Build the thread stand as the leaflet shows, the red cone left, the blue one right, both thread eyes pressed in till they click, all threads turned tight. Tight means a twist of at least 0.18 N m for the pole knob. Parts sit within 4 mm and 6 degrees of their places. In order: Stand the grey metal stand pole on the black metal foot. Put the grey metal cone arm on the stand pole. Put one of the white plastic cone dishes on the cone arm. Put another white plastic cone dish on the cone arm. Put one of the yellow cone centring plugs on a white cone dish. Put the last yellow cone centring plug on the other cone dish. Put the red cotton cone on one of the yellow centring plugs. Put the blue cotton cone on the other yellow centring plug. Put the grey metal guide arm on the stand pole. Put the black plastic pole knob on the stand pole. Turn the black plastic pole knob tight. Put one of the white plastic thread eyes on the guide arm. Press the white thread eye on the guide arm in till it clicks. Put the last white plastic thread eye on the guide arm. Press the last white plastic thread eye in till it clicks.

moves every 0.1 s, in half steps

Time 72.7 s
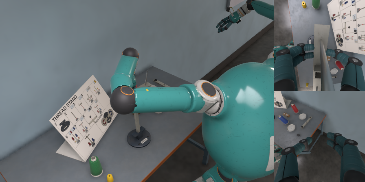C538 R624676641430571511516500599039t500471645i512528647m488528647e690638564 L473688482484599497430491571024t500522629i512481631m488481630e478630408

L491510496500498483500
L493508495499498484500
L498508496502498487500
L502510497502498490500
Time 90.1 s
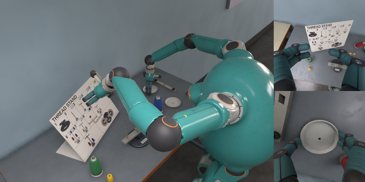C538 R506768604500600499477499403099t500441645i512557646m488557646e570672593 L442664458444571543560500580044t500531629i512470631m488470630e507625365

Rt500501501i500496501m500494501
Rt500508501i500492501m500490501
Rt500513501i500490501m500488501
Ri500489501m500488501
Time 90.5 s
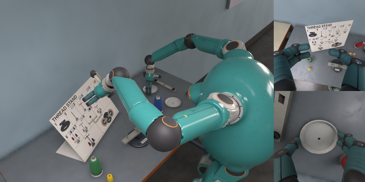C538 R506768604500600499477499403097t500441646i512555646m488555646e570672593 L442664458444571543560500580044t500531629i512470631m488470630e507625365

Ri500489501m500487501
Rt500510501
hold
R502502504
R502488504
R502468501
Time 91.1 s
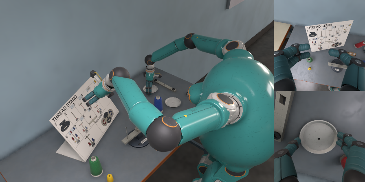C538 R507767604500600499477499403096t500440646i512554647m488554647e570671594 L442664458444571543560500580044t500531629i512470631m488470630e507625365

R498438499
R499418494502496501500
R501408481500478500500i500492500m500490500e520438516
R502406462498458499500e520436514
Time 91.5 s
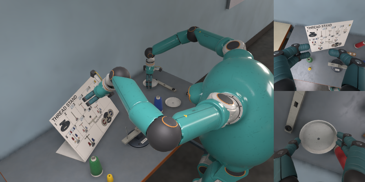C538 R507751603500600500484500401096t500440646i512553647m488553647e574661597 L442664458444571543560500580044t500531629i512470631m488470630e507625365

R503410443498446499500e518444510
R504422427501444498500e514452505
R505432416500442500500e507460500
R505444409498442499500e499468497
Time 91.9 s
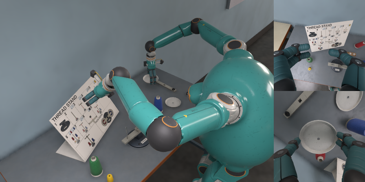C538 R508734588499600501525501403096t500439646i512553647m488553647e578650599 L442664458444571543560500580044t500531629i512470631m488470630e507625365

R504452403498442499500e490474493
R505460399499442497500e482480490
R504464396498444499500e476482486
R505472394498444499500
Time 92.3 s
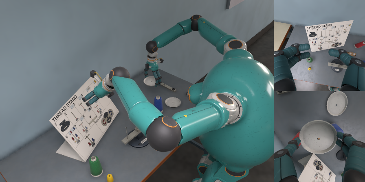C538 R509724566500600500563500423096t500439646i512553647m488553647e575645596 L442664458444571543560500580044t500531629i512470631m488470630e507625365

R505476394500442500500
R508480394501442498500
R506482392498442499500
R505486391498442499500e447492464
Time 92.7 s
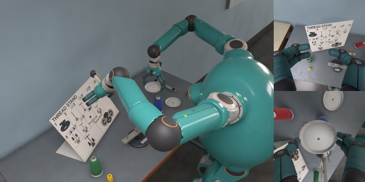C538 R511719544500600500590500457096t500439646i512553647m488553647e566643591 L442664458444571543560500580044t500531629i512470631m488470630e507625365

R505490391500444500500e443492456
R506492390500444500500e442496450
R507494391498442499500e441500445
R507498391498444499500
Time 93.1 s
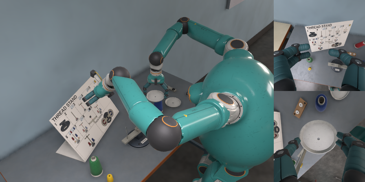C538 R512718523500600501600500493096t500439646i512553647m488553647e553642580 L442663458444571543560500580044t500531629i512470631m488470630e507624365

R505504394498450499500
R504508403500460500500
R505512426500476500500
R503514451
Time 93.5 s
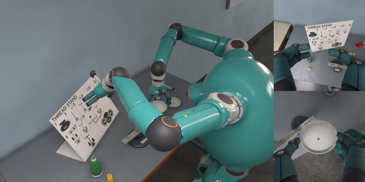C538 R514719500500600501596499528096t500439646i512553647m488553647e542644567 L442664458444571543560500580044t500531629i512470631m488470630e507625365

R502510477
R502504494
hold
R500500500
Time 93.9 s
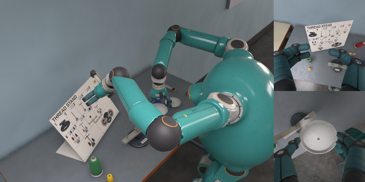C538 R514720497500600500596500529096t500439646i512553647m488553647e541645565 L442664458444571543560500580044t500531629i512470631m488470630e507625365

hold
hold
hold
R484502513
R466504528e506498509
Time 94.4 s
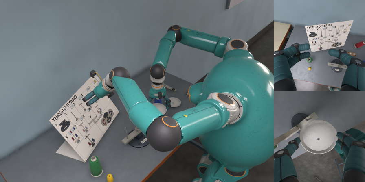C538 R512721498500600500596500529096t500439646i512553647m488553647e541646565 L442664458444571543560500580044t500531629i512470631m488470630e507625365

R457504534499500502500
R457504534
R461508531
R466510528
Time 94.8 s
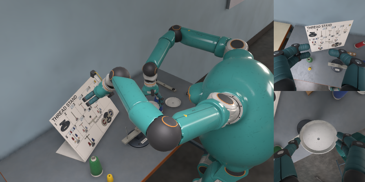C538 R503722505500600499596500529096t500439646i512553647m488553647e542647567 L442664458444571543560500580044t500531629i512470631m488470630e507624365

R479516517
R491522506502500501500
R498522499
R500516500
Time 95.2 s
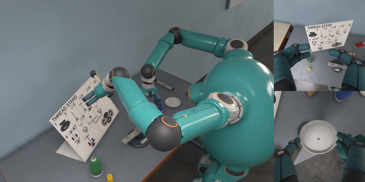C538 R501726507500600500596500529096t500439646i512553647m488553647e542649567 L442664458444571543560500580044t500531629i512470631m488470630e507624365

R500510500
R500508500
R500506500
R500506500
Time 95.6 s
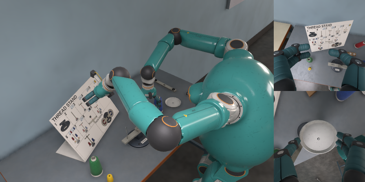C538 R501728507499600500596501529096t500439646i512553647m488553647e542651567 L442664458444571543560500580044t500531629i512470631m488470630e507624365

R500504500
hold
hold
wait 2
R502518501
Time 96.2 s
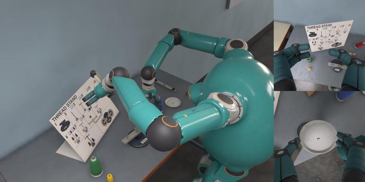C538 R501729507499600500596501529096t500439646i512553647m488553647e541651567 L442664458444571543560500580044t500531629i512470631m488470630e507624365

R502536501
R500544500
R499542502e496518495
R499542502
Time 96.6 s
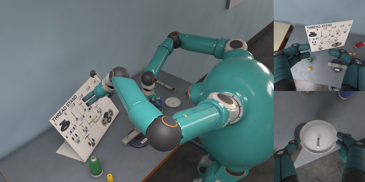C538 R501738507499600500596500529096t500439646i512553647m488553647e541656566 L442664458444571543560500580044t500531629i512470631m488470630e507625365

R499542502
R500542500
R500540500
R500530500
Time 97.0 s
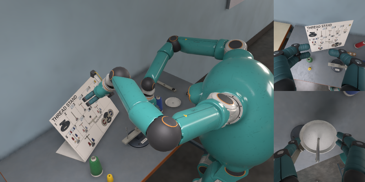C538 R501747507500600500596500529096t500439646i512553647m488553647e540661565 L442664458444571543560500580044t500531629i512470631m488470630e507625365

R500522500
R500516500
R500514500
R500508500
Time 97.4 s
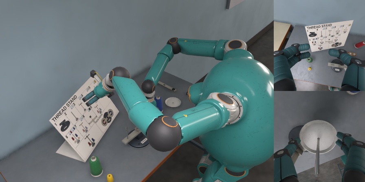C538 R501750507499600500596501528096t500439646i512553647m488553647e540664565 L442664458444571543560500580044t500531629i512470631m488470630e507625365

hold
Rt500513501i500493500m500491500
hold
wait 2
Rt500506501i500496501m500495501
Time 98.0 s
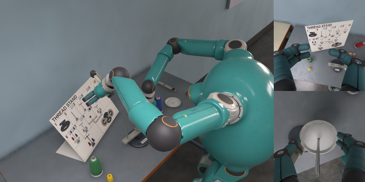C538 R501750507499600500596501528097t500439646i512554646m488554646e540664565 L442664458444571543560500580044t500531629i512470631m488470630e507625365

Rt500499500i500499500m500499500
Rt500498500i500501500m500501500
Rt500497500i500503500m500503500
Rt500497500i500504500m500504500
Rt500494500i500509500m500509500
Rt500496500i500510500m500509500
Rt500499500i500507500
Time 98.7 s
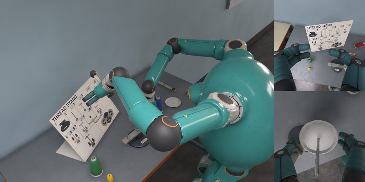C538 R501750507499600500596501528112t500432646i512562647m488562646e540664565 L442664458444571543560500580044t500531629i512470631m488470630e507625365

hold
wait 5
Lt500501502i500498502m500498502
Lt500509509i500489510m500489510
Lt500526517i500473516m500473516
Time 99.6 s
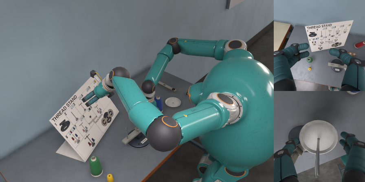C538 R501750507499600500596501528114t500434646i512565647m488565646e540664565 L442664458444571543560500580056t500536635i512463637m488463637e507625365

Lt500534515i500467514m500467514
Lt500530508i500472507m500472507
Lt500519500
Lt500511498i500490499m500490499
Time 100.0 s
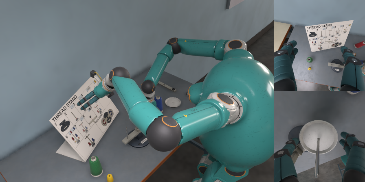C538 R501750507499600500596501528114t500434646i512565647m488565646e540664565 L442664458444571543560500580123t500571647i512430648m488431647e507625365

hold
hold
R500474500 Lm500499500
R500446500
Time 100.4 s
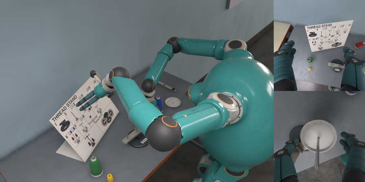C538 R501748507499600500596501529114t500434646i512565647m488565646e540663565 L442664458444571543560500580126t500575645i512426647m488426646e507625365

R500416500
R500400500500502500500e505436511
R500392500501510498500e505428506
R502394501503520499500
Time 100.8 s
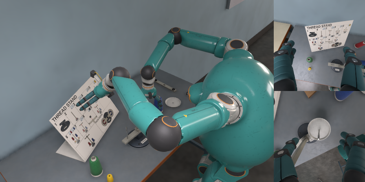C538 R501725507499600501597501524114t500434646i512565647m488565646e542650567 L442664458444571543560500580126t500575645i512426647m488426646e507625365

R505402503506538499500
R510414507508554498500
R512428508510562500500
R513442509511562498500e505452489
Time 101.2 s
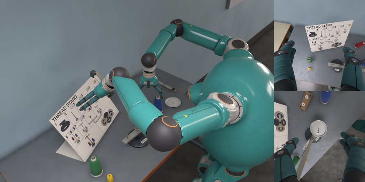C538 R503709509500600506599501490114t500434646i512565647m488565646e543638567 L442664458444571543560500580126t500575645i512426647m488426646e507625365

R514450512509562497500e505456489
R516452516508564496500e509460494
R519454518509564494500
R520452521507564493500
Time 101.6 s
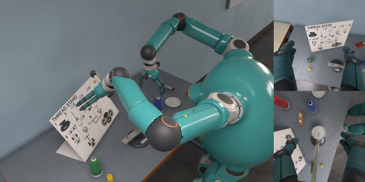C538 R507697513508599512581501441114t500434646i512565647m488565646e545629565 L442664458444571543560500580126t500575645i512426647m488426647e507625365

R520456521507564493500
R523458523507564490500e517470507
R526460525505564489500e522470510
R525462527504562491500e525476517
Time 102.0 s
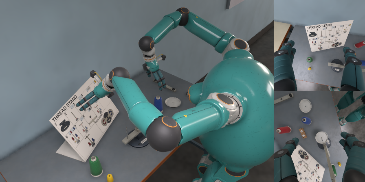C538 R512688518520597510544500410114t500434646i512565647m488565646e549623567 L442664458444571543560500580126t500575645i512426647m488426647e507625365

R526462530504562491500e528478522
R528466534504562488500e531484526
R528466534501564488500e536484529
R527468535500564490500e542484534
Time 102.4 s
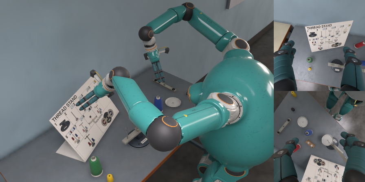C538 R518680525530595499498500400114t500434646i512565647m488565646e556619573 L442663458444571543560500580126t500575645i512426647m488426647e507624365

R527472538498562489500e544490538
R526470540498562489500e550492540
R526472543495564489500e555494540
R526474543495562489500e564494542
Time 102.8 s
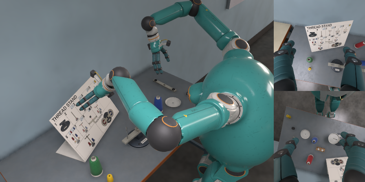C538 R524674533533593482452500412114t500434646i512565647m488565646e567617582 L442664458444571543560500580126t500575645i512426647m488426647e507624365

R524474546494562491500e565496540
R520474548491562492500e569498538
R516478550491564492500
R514476551492562494500
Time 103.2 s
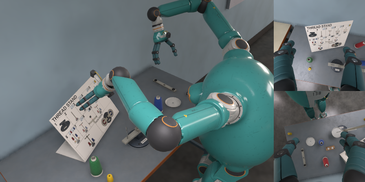C538 R528668543525590463417500444114t500434646i512565647m488565646e582616590 L442663458444571543560500580126t500575645i512426647m488426647e507625365

R510482553489562495500
R506482555491564496500
R498484555491564496500e570504519
R495484553490562498500
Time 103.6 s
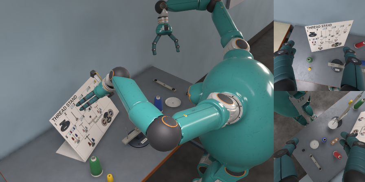C538 R528665554506586449401500488114t500434646i512565647m488565646e596618596 L442664458444571543560500580126t500575645i512426647m488426647e507625365

R491486552488562499500
R486490551489562502500
R482492551491562503500
R479492548491562503500
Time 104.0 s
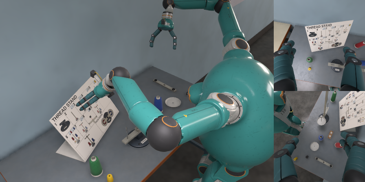C538 R524662565480581445406500535114t500434646i512565647m488565646e609621598 L442664458444571543560500580126t500575645i512426647m488426647e507625365

R474494545489564505500
R472496544491564506500
R472496541493562507500e541502497
R470498540494562508500
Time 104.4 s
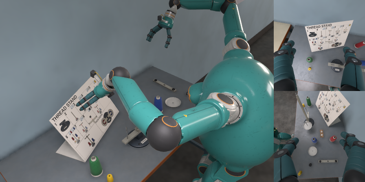C538 R518661573456577454428500570114t500434646i512565647m488565646e618623599 L442664458444571543560500580126t500575645i512426647m488426647e507625365

R468498539494562508500
R467502538494562508500
R462502541496558509500
R458504544496548509500
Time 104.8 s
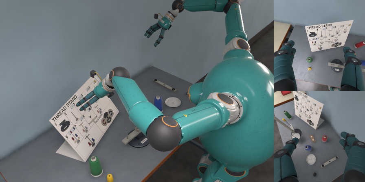C538 R508662584434572479470500595114t500434646i512565647m488565646e622624598 L442664458444571543560500580126t500575645i512426647m488426647e507624365

R461510539498528506500
R468514532499512502500
R482512519
hold
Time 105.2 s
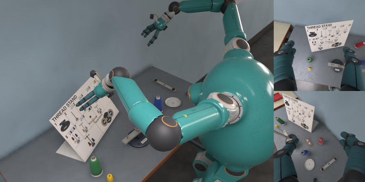C538 R502664589431571484479501598114t500434646i512565647m488565646e618623599 L442664458444571543560500580126t500575645i512426647m488426647e507624365

hold
hold
hold
R500500500 B499497500
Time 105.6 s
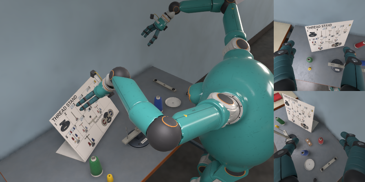C538 R503664589431571485479501598114t500434646i512565647m488565646e618623599 L442664458444571543560500580126t500575645i512426647m488426647e507624365

B497490499
B494483499
B492477499
B491472499
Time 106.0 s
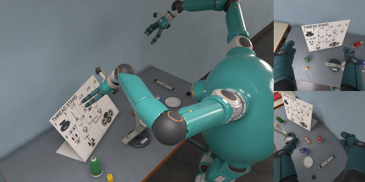C538 R508664594431571485479501598114t500434646i512565647m488565646e623623603 L447664463444571543561500580126t500575645i512426647m488426647e512624370

B490469499
B489467498
B489466498
B489466499
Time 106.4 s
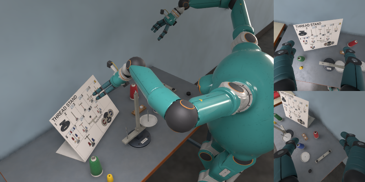C538 R520664607431571485480501598114t500434646i512565647m488565646e634623614 L458664476444571543561500579126t500575645i512426647m488426647e521624381

B490469499
B491472499
B492477499
B494482499
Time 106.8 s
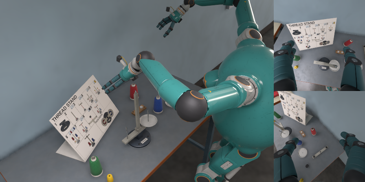C538 R528664615431571485480501598114t500434646i512565647m488565646e643623624 L466664485444571543561500579126t500575645i512426647m488426647e530624391

B496489499
hold
hold
hold
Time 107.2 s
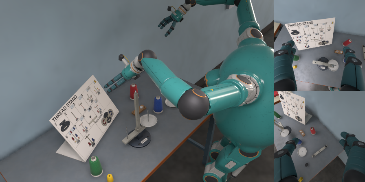C538 R530664617431571485480501598114t500434646i512565647m488565646e646623626 L468664487444571543561500579126t500575645i512426647m488426647e532624393

hold
hold
hold
hold
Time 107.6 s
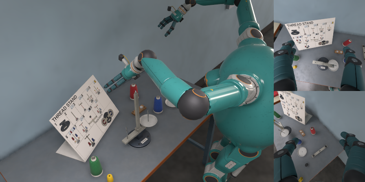C538 R530664617431571485480501598114t500434646i512565647m488565646e645623626 L468664487444571543561500579126t500575645i512426647m488426647e532624393

hold
L516492516t500497500i500501500m500501500
L534484536498500499500t500491503i500507502m500507502
L552486558496496495500t500497500i500504500m500503500
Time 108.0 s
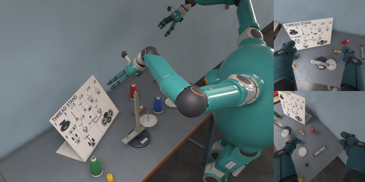C538 R530664617431571485480501598114t500434646i512565647m488565646e645623626 L472662492444571543561500579124t500570647i512429647m488429647e531623395

L565494574494492488500t500493502i500506502m500506502
L572504582492492487500t500481504i500514504m500514504e461464580
L572508582490492486500t500498500i500502500m500502500e467462587
L573514580491492484500t500490502i500509502m500509502e471464594
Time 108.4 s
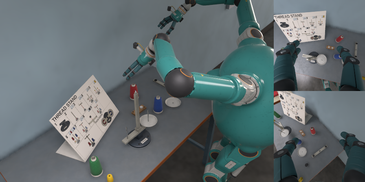C538 R530664617431571485480501598114t500434646i512565647m488565646e646623626 L488663508449579534556500583106t500561649i512437650m488437649e523616411

L573520580491492484500t500507498i500494498m500494498e474470597
L572524579491492484500t500509497i500494497m500494497e480474603
L569528579491492484500e485480606
L569536577493492485500m500496498e491486608
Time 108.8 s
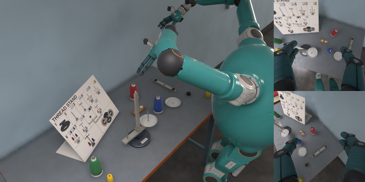C538 R530664617431571485480501598114t500434646i512565647m488565646e645623626 L504669525456586525550500587119t500569646i512432647m488432647e519611433

L568540574493492485500
L566544573493492485500
L565548572493492485500
L563556568493492485500
